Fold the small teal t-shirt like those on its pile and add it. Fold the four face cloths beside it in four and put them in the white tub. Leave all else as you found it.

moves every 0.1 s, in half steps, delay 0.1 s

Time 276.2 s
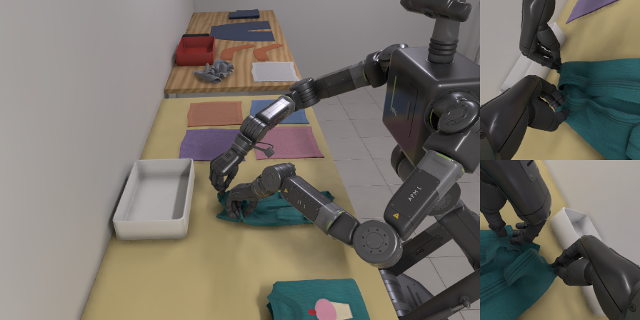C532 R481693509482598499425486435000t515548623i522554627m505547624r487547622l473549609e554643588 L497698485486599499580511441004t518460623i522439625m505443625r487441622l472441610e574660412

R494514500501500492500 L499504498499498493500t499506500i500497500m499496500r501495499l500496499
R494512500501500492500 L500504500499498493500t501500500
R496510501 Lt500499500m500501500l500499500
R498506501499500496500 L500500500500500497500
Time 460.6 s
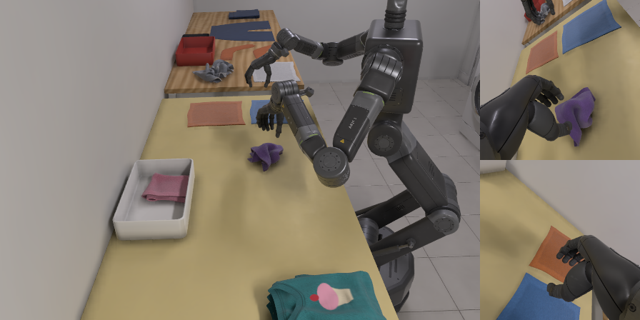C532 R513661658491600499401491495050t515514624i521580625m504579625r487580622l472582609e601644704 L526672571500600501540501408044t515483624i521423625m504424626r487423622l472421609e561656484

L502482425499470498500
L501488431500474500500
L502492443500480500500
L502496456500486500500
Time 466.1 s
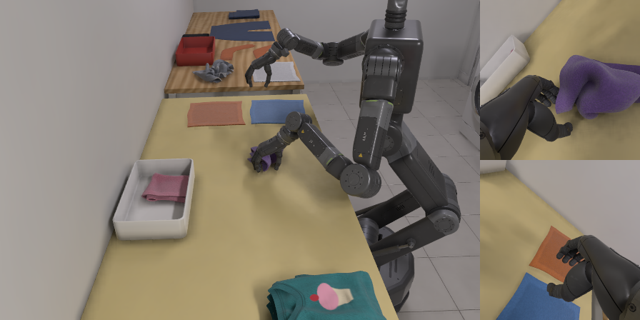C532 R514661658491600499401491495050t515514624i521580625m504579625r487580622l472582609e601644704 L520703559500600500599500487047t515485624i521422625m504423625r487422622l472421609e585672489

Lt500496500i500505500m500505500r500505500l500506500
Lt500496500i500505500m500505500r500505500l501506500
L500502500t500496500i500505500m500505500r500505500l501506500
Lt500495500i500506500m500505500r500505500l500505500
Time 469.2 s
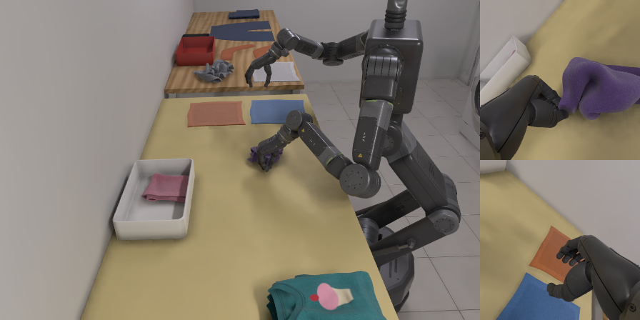C532 R513661658491600499401491495050t515514624i521580625m504579625r487580622l472582609e601644704 L520702559499600500599501487000t515461625i521447626m503454624r487453622l473451609e584672489

L498444504501500510500
L498444504501498510500
L495444504501498510500
L497446503502500509500
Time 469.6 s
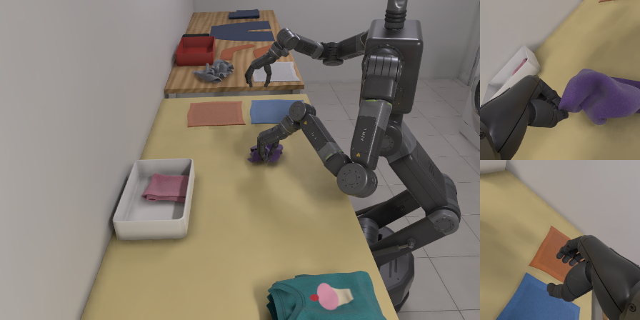C532 R513661658491600499401491495050t515514624i521580625m504579625r487580622l472582609e601644704 L519691559492600501599508488000t515461625i521447626m503454624r487453622l473451609e582672490

L497456503501500507500
L501470502500500506500
L501484502
hold
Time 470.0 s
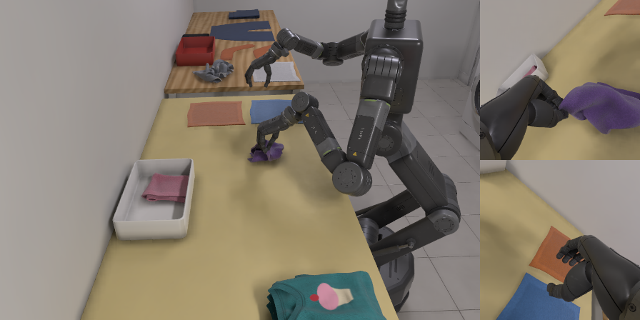C532 R513661658491600499401491495050t515514624i521580625m504579625r487580622l472582609e601644704 L518682560487599502598513488000t515460625i521447626m503454624r487453622l473451609e579672491

hold
hold
hold
hold
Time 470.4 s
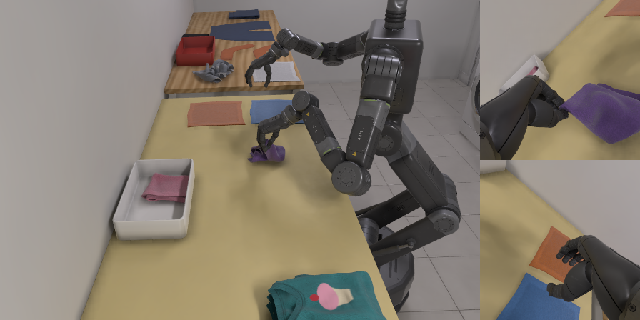C532 R513661658491600499401491495050t515514624i521580625m504579625r487580622l472582609e601644704 L518682560486599501598514488000t515460625i521447626m503454624r487453622l473451609e579672492

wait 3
R503496495500496503500t500497500i500502500m500503500r500502500l500503500 L495482507501502504500
R507494489498488507500 L489464512502504511500
R510492484498480510500t500498500l500502500 L482446518504506517500
R512492480496476511500 L478438521504506520500e468494512
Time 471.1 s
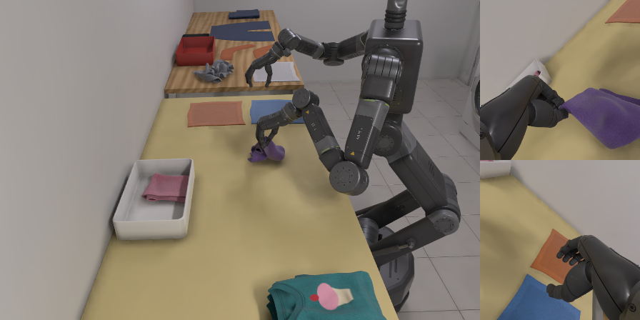C532 R514661657489599499401489491053t515512624i521581625m504581625r487581622l472584609e602645704 L517679561483599502598517487000t515460625i521447627m503454624r487453622l473451609e577672492

R510492475498474513500 L475430524504506523500e462492514
R511492472496472514500 L475428524505508525500e462490514
R511492472496472514500 L474428522505508525500
R511494472496472514500 L471428522505508525500
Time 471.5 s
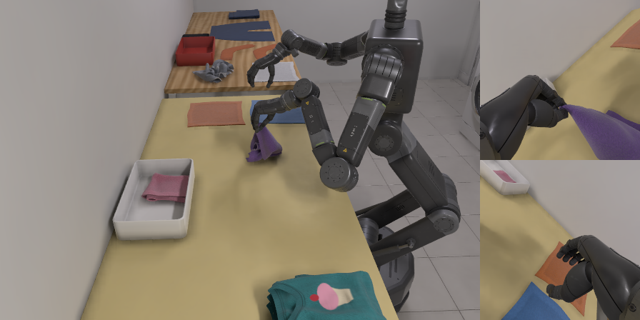C532 R516659652480598493406479472055t515512624i521581625m504582625r487582622l472585609e606645706 L511664566466594507592534482000t516460625i521446627m503455624r487453622l473451609e570671495

R509494471493472516500 L470428520505506525500
R508496469489472518500 L472426519505504525500
R508496469489474518500 L473424518507504523500
R507496468489474518500 L475424516507504523500
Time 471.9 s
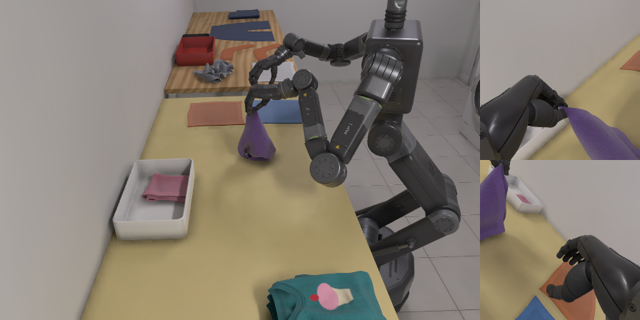C532 R517658646473595485415469458055t515512624i521581625m504582625r487582622l472585609e610647707 L505651570453588511586548480000t516460625i521446627m503455624r487453622l473451609e563669499

R507498465489472518500 L473426515505504525500
R505498466487474516500 L472428513505504525500
R505498466487474516500 L474432512507504523500e471482509
R506498464487474516500 L476434512507504523500e474482506
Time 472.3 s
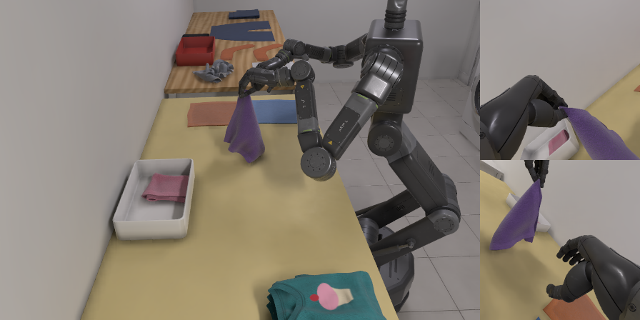C532 R518658638465589471430454445055t515512624i521581625m504582625r487582622l472585609e613649707 L498634574439577516575563480000t516459625i521446627m504455624r487453622l473451609e556666503

R506500464487474516500 L479438510505502522500e478484508
R504500465485474516500 L481440508506502519500e478486511
R504502465483474514500 L484444509506504516500
R501502465484474511500 L485448507506504516500
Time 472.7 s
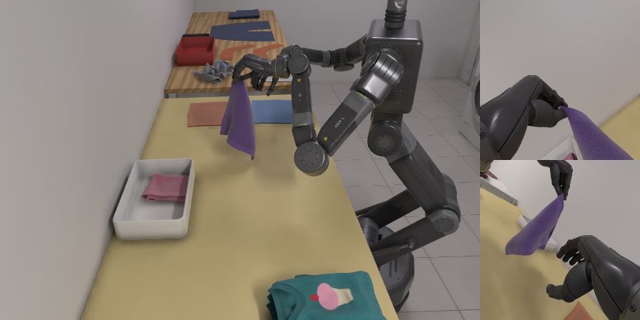C532 R519658632462582458444443439055t515512624i521581625m504582625r487582622l472585609e614651705 L494623576430568520566573481000t516459625i521446627m504455624r487453622l473451609e550663505

R503500466484476511500 L488452505505504515500
R502498469486480512500 L491460502503502513500
R500498476489484509500 L496470501503502510500
R502500480492488506500 L498478501502502509500
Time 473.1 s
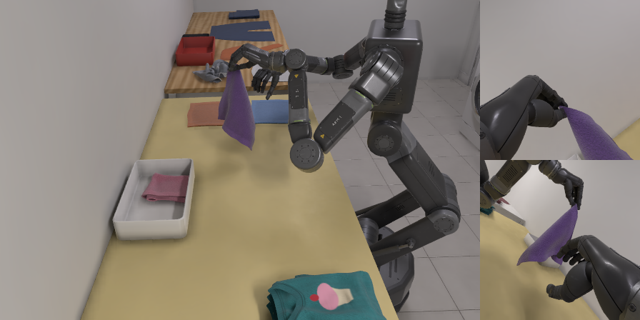C532 R519658624464574443459433438055t515512624i521581625m504582625r487582622l472585609e612658699 L491613577424561523558580482000t516459625i521445627m504456624r487453622l473451609e547660507

L498486501
R502498496498498501500
hold
hold
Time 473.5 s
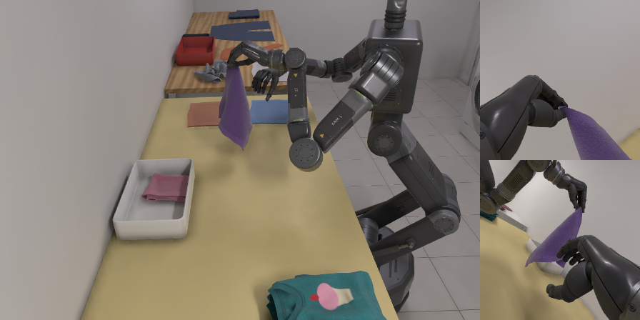C532 R519658622465571438465429439055t515512624i521581625m504582625r487582622l472585609e610661696 L490610577422557524555582482000t516459625i521445627m504456624r487453622l473451609e546660507

hold
hold
hold
L504498499
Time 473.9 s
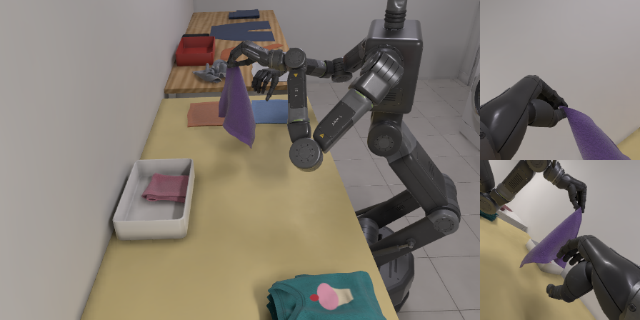C532 R519658622465571438465429439055t515512624i521581625m504582625r487582622l472585609e610661696 L490610577422558524555582482000t516459625i521445627m504456624r487453622l473451609e547660507

hold
hold
hold
hold
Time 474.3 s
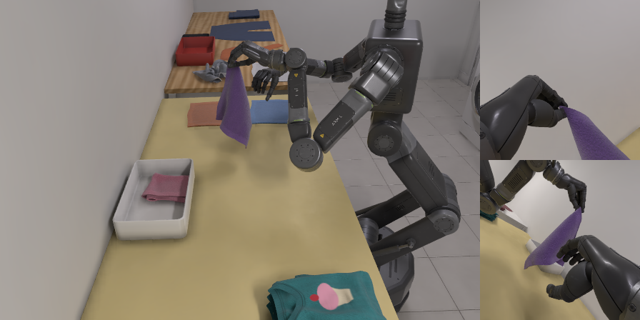C532 R519658622465571438465429439055t515512624i521581625m504582625r487582622l472585609e610661696 L490610577422558524555582482000t516459625i521445627m504456624r487453622l473451609e547660507

hold
hold
hold
hold
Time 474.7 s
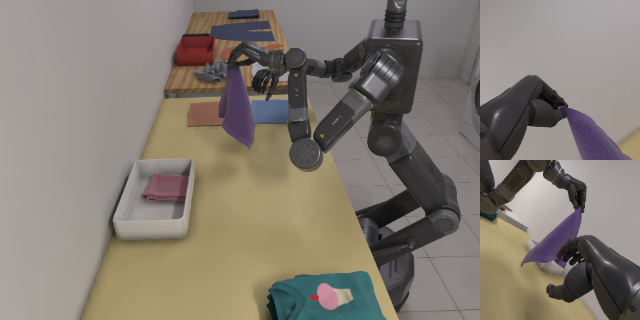C532 R519658622465571438465429439055t515512624i521581625m504582625r487582622l472585609e610661696 L490610577422558524555582482000t516459625i521445627m504456624r487453622l473451609e547660507

hold
hold
hold
hold
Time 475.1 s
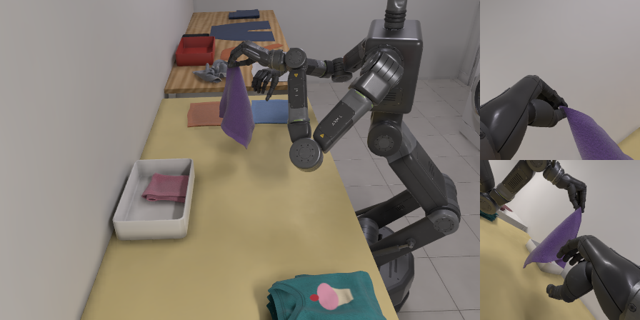C532 R519658622465571438465429439055t515512624i521581625m504582625r487582622l472585609e610661696 L490610577422558524555582482000t516459625i521445627m504456624r487453622l473451609e547660507

hold
hold
hold
hold
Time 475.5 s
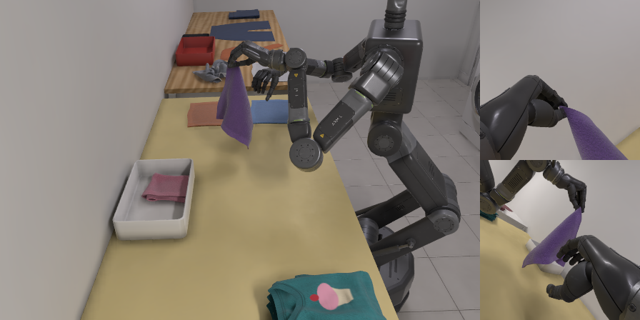C532 R519658622465571438465429439055t515512624i521581625m504582625r487582622l472585609e610661696 L490610577422558524555582482000t516459625i521445627m504456624r487453622l473451609e547660507

hold
hold
hold
hold
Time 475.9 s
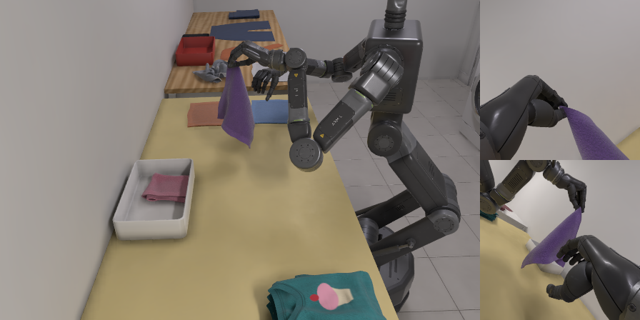C532 R519658622465571438465429439055t515512624i521581625m504582625r487582622l472585609e610661696 L490610577422558524555582482000t516459625i521445627m504456624r487453622l473451609e547660507

hold
hold
hold
hold
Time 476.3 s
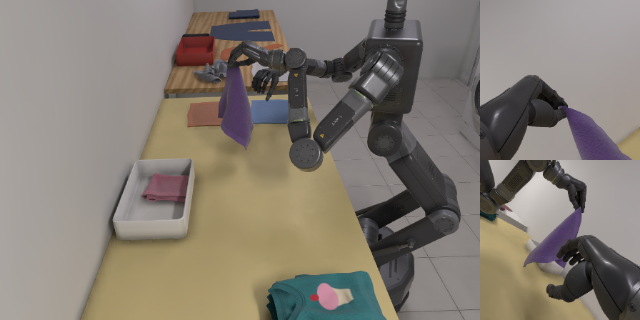C532 R519658622465571438465429439055t515512624i521581625m504582625r487582622l472585609e610661696 L490610577422558524555582482000t516459625i521445627m504456624r487453622l473451609e547660507

hold
hold
hold
hold
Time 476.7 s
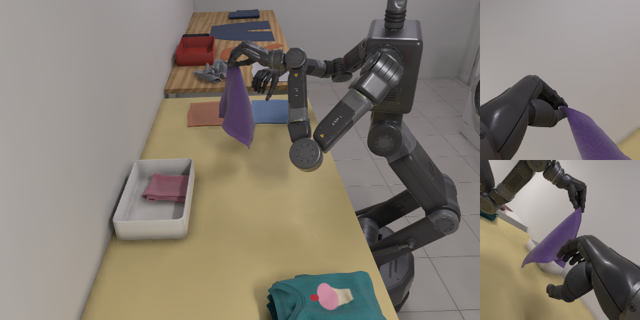C532 R519658622465571438465429439055t515512624i521581625m504582625r487582622l472585609e610661696 L490610577422558524555582482000t516459625i521445627m504456624r487453622l473451609e547660507

hold
hold
hold
hold
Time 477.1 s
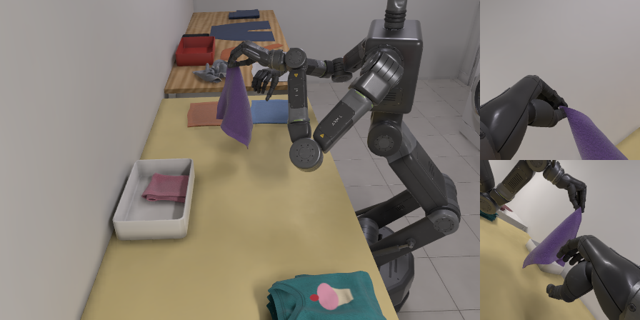C532 R519658622465571438465429439055t515512624i521581625m504582625r487582622l472585609e610661696 L490610577422558524555582482000t516459625i521445627m504456624r487453622l473451609e547660507

hold
hold
hold
hold
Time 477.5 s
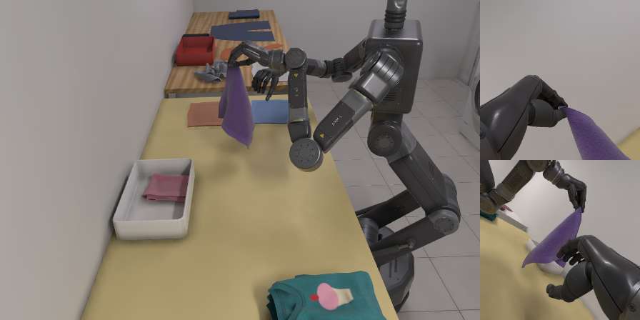C532 R519658622465571438465429439055t515512624i521581625m504582625r487582622l472585609e610661696 L490610577422558524555582482000t516459625i521445627m504456624r487453622l473451609e547660507

hold
hold
hold
hold
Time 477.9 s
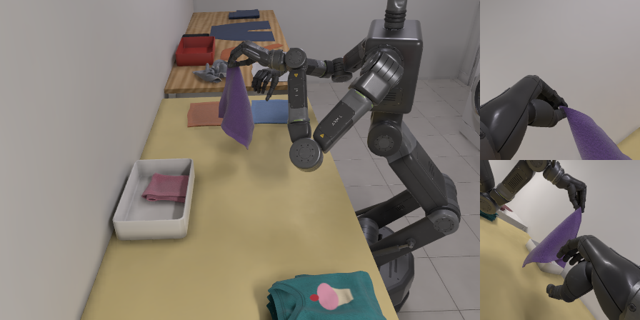C532 R519658622465571438465429439055t515512624i521581625m504582625r487582622l472585609e610661696 L490610577422558524555582482000t516459625i521445627m504456624r487453622l473451609e547660507

hold
hold
hold
hold
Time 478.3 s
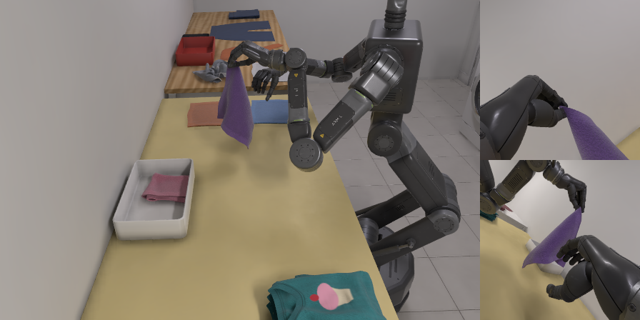C532 R519658622465571438465429439055t515512624i521581625m504582625r487582622l472585609e610661696 L490610577422558524555582482000t516459625i521445627m504456624r487453622l473451609e547660507

hold
hold
R500500500499504496500 L503498497500504500500
R498500501497508490500 L506498495500508497500
R497500500497514484500 L508498491499510496500
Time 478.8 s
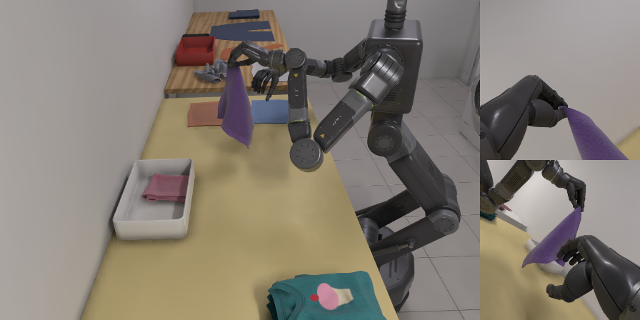C532 R519658622466571438462430440055t515512624i521581625m504582625r487582622l472585609e610661696 L490611577423558526555582481000t516459625i521445627m504456624r487453622l473451609e547660506

R494500500496516480500 L509496489499514496500
R493500498495518478500 L509496489497516497500
R492500499495520478500 L511496488496516495500
R492500499495520478500 L511498488498516494500
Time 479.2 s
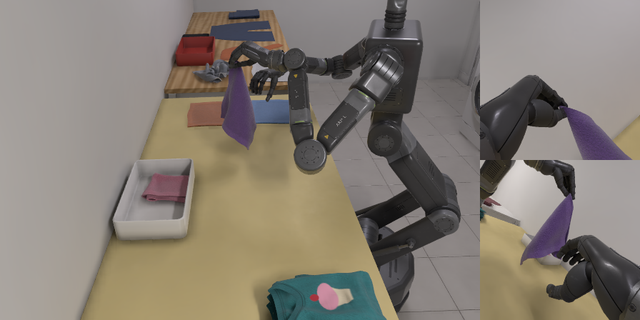C532 R517658622469574440446434447055t515512624i521581625m504582625r487582622l472585609e610658698 L492610575427560532555580475000t516459625i521445627m504456624r487453622l473451609e548657500

R490502501493520477500 L511498488498516494500
R489504499495520475500e491480511 L511498488498518494500
R489502499495520475500 L511496488498518494500
R489502499495520475500 L511496488498516494500
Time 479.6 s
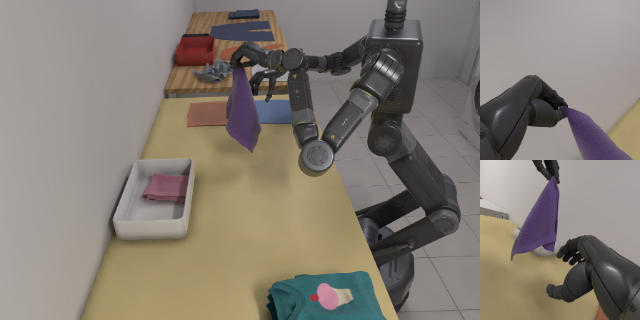C532 R515659622473576441429443458055t515512624i521581625m504582625r487582622l472585609e609655701 L494610573434564539555577467000t516459625i521445627m504456623r487453622l473451609e551653492

R489504499493520477500 L512498487498516494500
R489504499496520477500 L514498488496518495500
R487502498496520477500 L514496488496520495500
R486502493495520475500 L512496487496520495500
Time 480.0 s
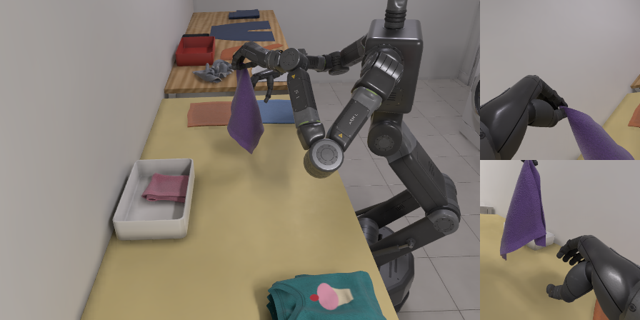C532 R513661621478578442416454470055t515512624i521581625m504582625r487582622l472585609e606654700 L497610571441567545553574459000t516459625i521445627m504456623r487453622l473451609e554649483

R485504492495518475500 L511498488496520495500e523462454
R482504489496518474500 L512498487496522495500e523460456
R483506486496518474500 L512496487496522495500e523462459
R482506482496518474500 L512496487495522497500
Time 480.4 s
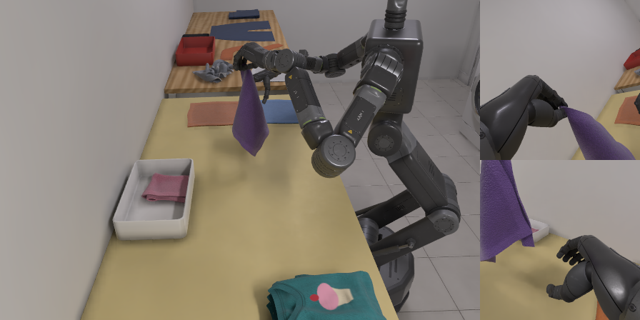C532 R510662620483580442407467481055t515512624i521581625m504582625r487582622l472585609e602655696 L499610569449570550550572451000t516459625i521445627m504456623r487453622l473451609e559641474

R482506482496518474500 L514496488495520497500
R482506482496516477500 L512498490496518495500
R486506483496514480500 L511498491496516495500
R488504486497510484500 L510498494497514497500
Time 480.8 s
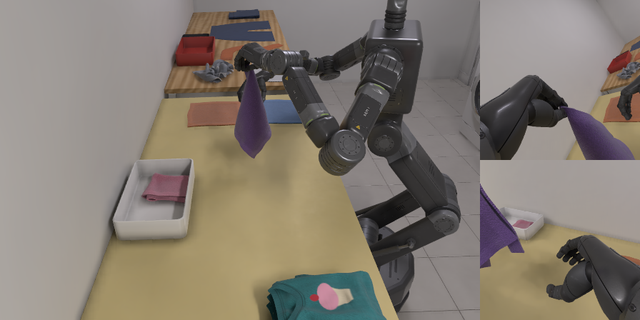C532 R506664615491581441401486495055t515512624i521581625m504582625r487582622l472585609e594656690 L502610566460573555544568441000t516459625i521445627m504456623r487453622l473451609e563635469

R492502491498508489500 L510496497499510498500
hold
hold
L501498502500502500500
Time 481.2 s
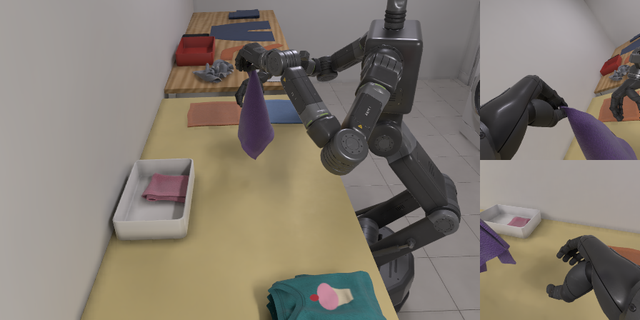C532 R504664613494580441400493500055t515512624i521581625m504582625r487582622l472585609e591656687 L503610565463574557541567438000t516459625i521445627m504456623r487453622l473451609e564634467

R501498502
hold
hold
hold
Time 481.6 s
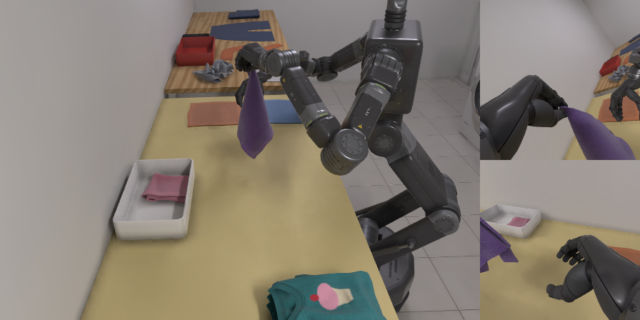C532 R504664613494580441400493500055t515512624i521581625m504582625r487582622l472585609e591656687 L503610565464574557540567438000t516459625i521445627m504456623r487453622l473451609e564634468

hold
R503498503 L503498503
hold
L503498503
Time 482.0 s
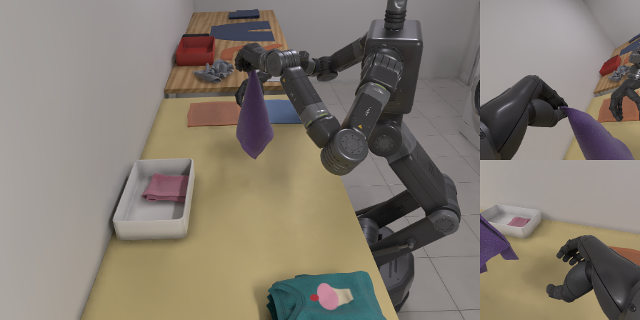C532 R504664613494580441400493500055t515512624i521581625m504582625r487582622l472585609e591656687 L503610565464574557540567438000t516459625i521445627m504456623r487453622l473451609e564634468

hold
hold
hold
hold
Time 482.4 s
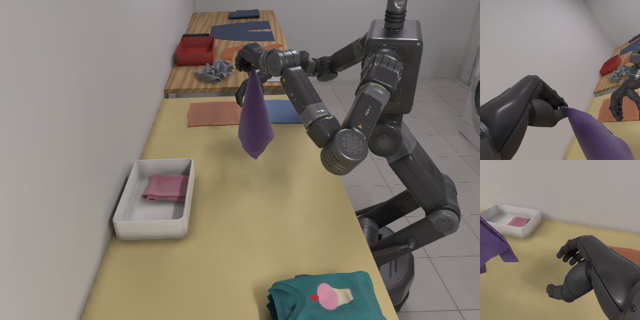C532 R504664614494580441400493500055t515512624i521581625m504582625r487582622l472585609e591656687 L503610565464574557540567438000t516459625i521445627m504456623r487453622l473451609e564634468

hold
hold
hold
hold
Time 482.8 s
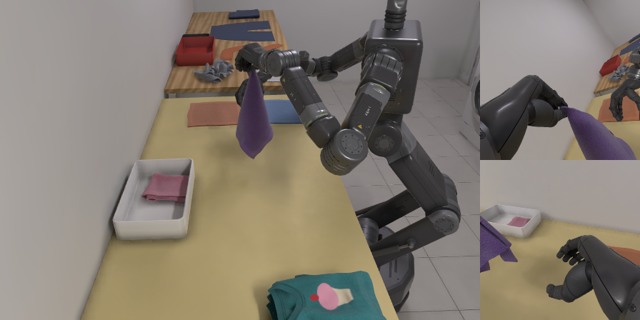C532 R504664614494580441400493500055t515512624i521581625m504582625r487582622l472585609e591656687 L503610565464574557540567438000t516459625i521445627m504456623r487453622l473451609e564634468

hold
hold
hold
hold
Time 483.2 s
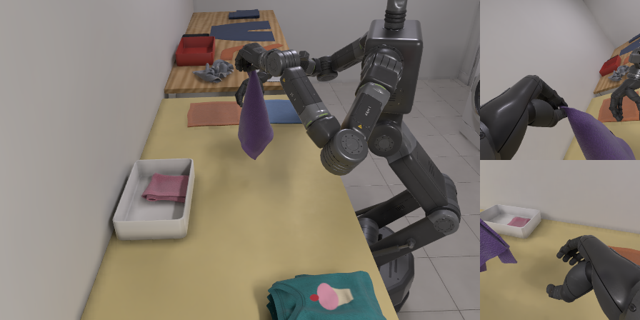C532 R504664614494580441400493500055t515512624i521581625m504582625r487582622l472585609e591656687 L503610565464574557540567438000t516459625i521445627m504456623r487453622l473451609e564634468

hold
hold
hold
hold
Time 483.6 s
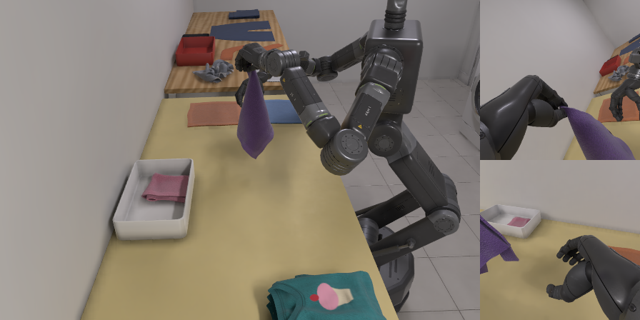C532 R504664614494580441400493500055t515512624i521581625m504582625r487582622l472585609e591656687 L503610565464574557540567438000t516459625i521445627m504456623r487453622l473451609e564634468

hold
hold
hold
hold
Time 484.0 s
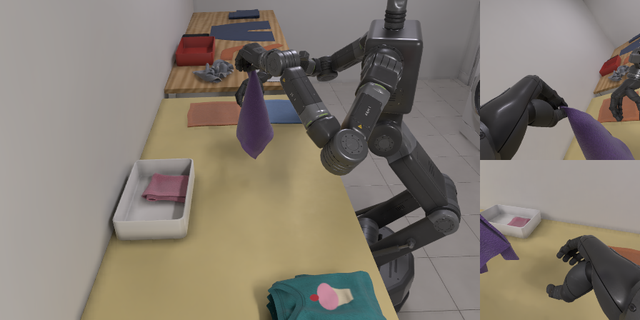C532 R504664614494580441400493500055t515512624i521581625m504582625r487582622l472585609e591656687 L503610565464574557540567438000t516459625i521445627m504456623r487453622l473451609e564634468

hold
hold
hold
hold
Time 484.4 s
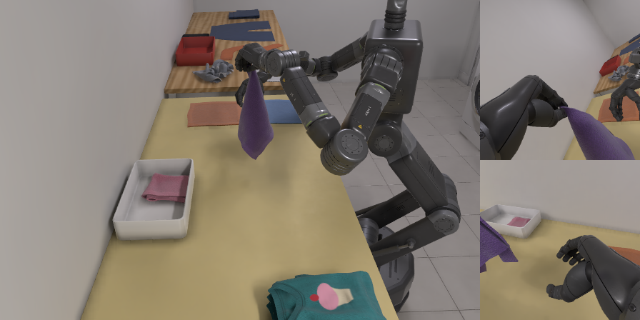C532 R504664614494580441400493500055t515512624i521581625m504582625r487582622l472585609e591656687 L503610565464574557540567438000t516459625i521445627m504456623r487453622l473451609e564634468

hold
hold
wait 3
R502498490500502497500
R502500477499504493500
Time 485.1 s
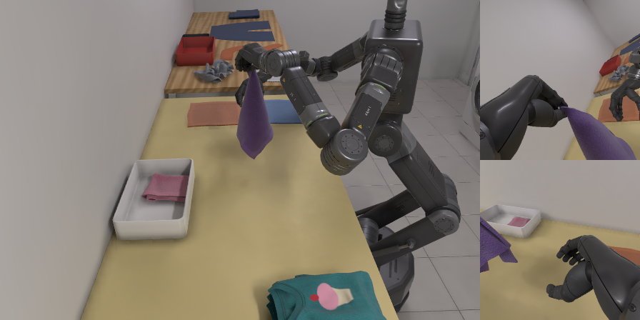C532 R504664614494580441400493500055t515512624i521581625m504582625r487582622l472585609e591656687 L503610565464574557540567438000t516459625i521445627m504456623r487453622l473451609e564634468

R503500463498506491500
R503502458497508490500 L501498502
R504500452497508487500
R501500452497508487500
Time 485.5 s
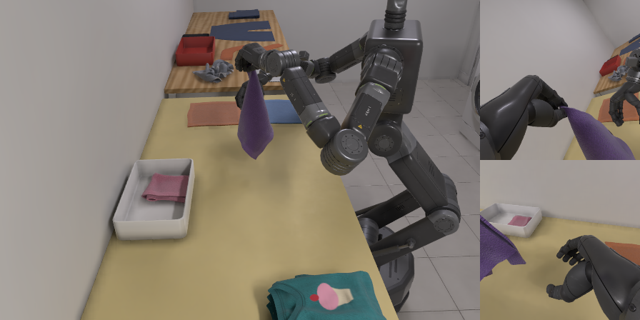C532 R505665608496580440400497503055t515512624i521581625m504582625r487582622l472585609e588657682 L503610565464574557540567438000t516459625i521445627m504456623r487453622l473451609e564634468

R498498449497508487500
R498500449497508490500
R500498448497506490500
R498498449497506490500
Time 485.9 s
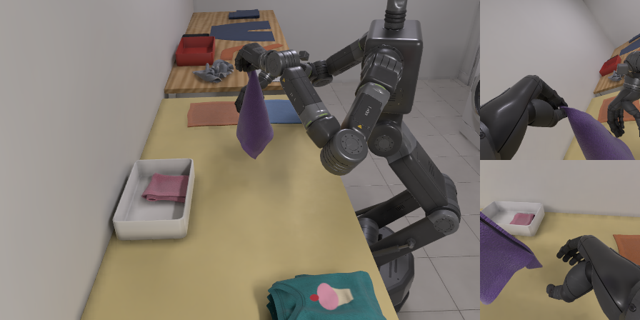C532 R504665597500579438401507509055t515512624i521581625m504582625r487582622l472585609e582657674 L503610565464574557540567438000t516459625i521445627m504456623r487453622l473451609e564634468

R498494454496506493500e476492465
R497494460496504493500
R500494469498504494500
R499496477
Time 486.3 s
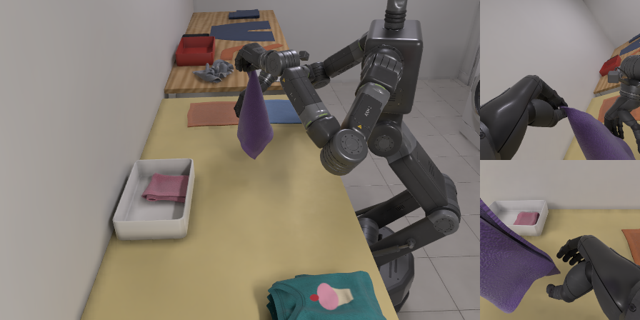C532 R504664587503577436402514513055t515512624i521581625m504582625r487582622l472585609e578656667 L503610565464574557540567438000t516459625i521445627m504456623r487453622l473451609e564634468

R500498487
hold
hold
hold
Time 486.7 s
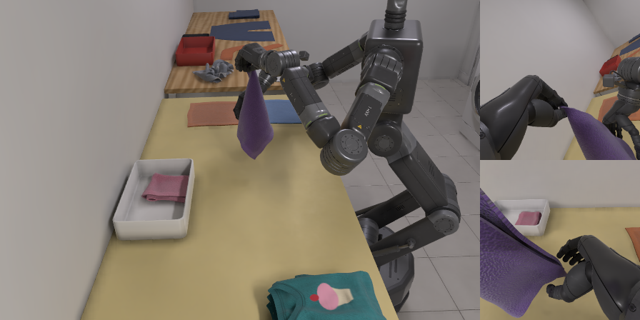C532 R503664583503577436402515514055t515512624i521581625m504582625r487582622l472585609e576656664 L503610565464574557540567438000t516459625i521445627m504456623r487453622l473451609e564634468

hold
hold
hold
Rt500505500i500496500m500496500r500496500l500497500
Rt500506500i500495500m500495500r500495500l500496500
